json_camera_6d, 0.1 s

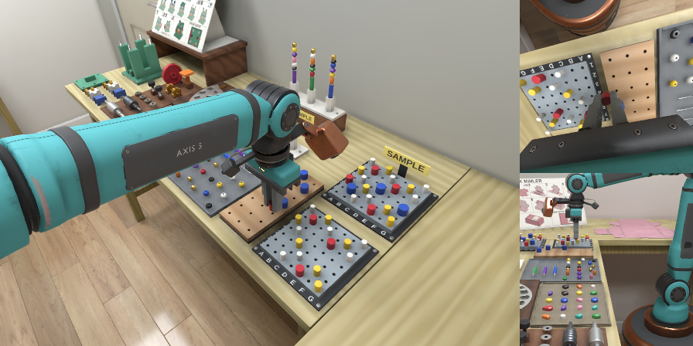R 28 63 704, 5 76 65, -66 -46 59, 15. Camera 565, -6 -76 -65
{"arm": {"position": [0.028, 0.063, 0.704], "rotation": [-0.752, 0.457, -0.475, -0.657, -0.464, 0.594], "gripper": 0.015}}

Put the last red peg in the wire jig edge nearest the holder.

{"arm": {"position": [0.046, 0.087, 0.685], "rotation": [-0.752, 0.458, -0.475, -0.657, -0.458, 0.599], "gripper": 0.000}}
